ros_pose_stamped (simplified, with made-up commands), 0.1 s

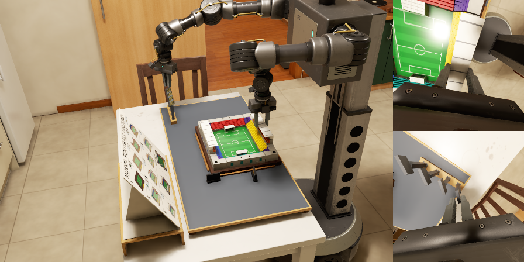R 677 -362 182, 0 0 -100, 71 -70 0, 12. L 317 50 134, 0 1 -100, -100 -1 0, 37. Base. Camera 816 1438 1090, -12 -82 -56, -98 19 -6
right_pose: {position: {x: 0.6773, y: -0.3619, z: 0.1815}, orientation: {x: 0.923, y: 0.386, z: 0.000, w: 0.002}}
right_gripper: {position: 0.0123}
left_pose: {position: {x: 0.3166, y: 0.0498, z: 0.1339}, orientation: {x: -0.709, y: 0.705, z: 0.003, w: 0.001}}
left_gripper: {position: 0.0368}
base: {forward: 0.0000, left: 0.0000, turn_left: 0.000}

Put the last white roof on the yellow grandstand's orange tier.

left_pose: {position: {x: 0.3170, y: 0.0497, z: 0.1294}, orientation: {x: -0.709, y: 0.705, z: 0.002, w: 0.001}}
left_gripper: {position: 0.0273}
